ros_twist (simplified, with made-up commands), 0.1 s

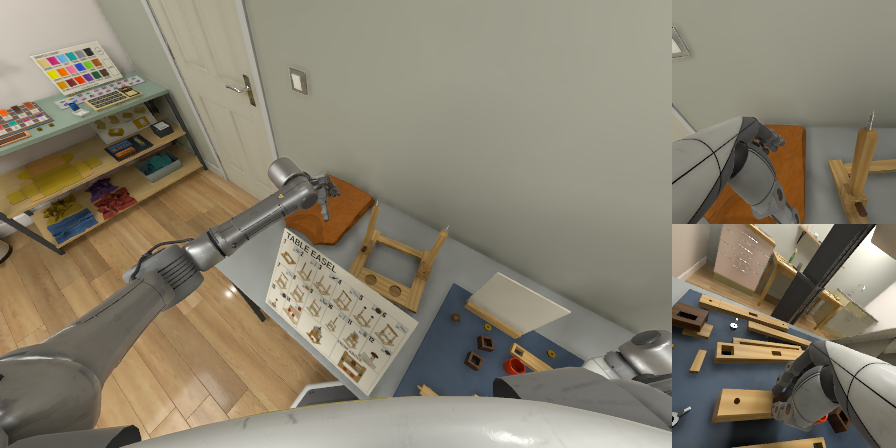R 117 -576 68, 0 0 -100, -27 96 0, 9, tips 16 36 134, 26 60 136, 6 61 136, -11 43 71. L 692 -56 214, -19 -37 -91, -95 30 8, 104, tips 9 10 133, 25 -112 135, 6 -113 135, -11 -113 131. Base. Camera 129 -11 825, 62 -6 -78, -11 -99 0

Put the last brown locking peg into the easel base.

right_twist: {linear: {x: 0.000, y: 0.000, z: 0.000}, angular: {x: 0.00, y: 0.00, z: 0.00}}
right_gripper: {position: 0.000}
right_thumb: {thumb_x: 0.006, thumb_y: 0.036, thumb_z: -0.015}
right_index: {index_x: -0.004, index_y: -0.022, index_z: -0.004}
right_middle: {middle_x: 0.000, middle_y: -0.016, middle_z: -0.009}
right_ring: {ring_x: 0.000, ring_y: 0.000, ring_z: 0.000}
left_twist: {linear: {x: 0.000, y: 0.000, z: 0.000}, angular: {x: 0.00, y: 0.00, z: 0.00}}
left_gripper: {position: 0.104}
left_thumb: {thumb_x: 0.000, thumb_y: 0.000, thumb_z: 0.000}
left_index: {index_x: 0.000, index_y: 0.000, index_z: 0.000}
left_middle: {middle_x: 0.000, middle_y: 0.000, middle_z: 0.000}
left_ring: {ring_x: 0.000, ring_y: 0.000, ring_z: 0.000}
cmd_vel: {linear: {x: 0.000, y: 0.000}, angular: {z: 0.00}}
